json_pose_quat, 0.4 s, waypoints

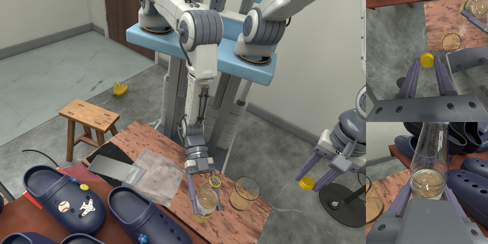R 741 213 782, 76 53 -38, 57 -82 0, 57. L 664 405 956, 0 0 -100, -26 -97 0, 30. Camera 1042 178 1382, -69 -18 -70, -37 92 12
{"right": {"position": [0.741, 0.213, 0.782], "rotation": [0.166, -0.791, -0.250, -0.534], "gripper": 0.057}, "left": {"position": [0.664, 0.405, 0.956], "rotation": [0.002, -0.992, 0.130, 0.000], "gripper": 0.030}}

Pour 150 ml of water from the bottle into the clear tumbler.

{"right": {"position": [0.736, 0.207, 0.817], "rotation": [0.083, -0.779, -0.288, -0.551], "gripper": 0.054}, "left": {"position": [0.664, 0.405, 0.957], "gripper": 0.021}}
